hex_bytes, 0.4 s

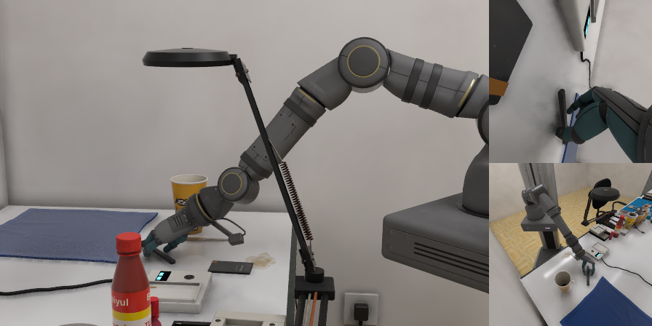R -170 419 1143, -41 70 58, -82 0 -57, 17, tips 12 19 104, 13 60 105, 5 37 62. Camera 1179, 0 21 98, 100 0 0

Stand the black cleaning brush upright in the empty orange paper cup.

800800800800800800E8380B8627FE8027B47F9800800800
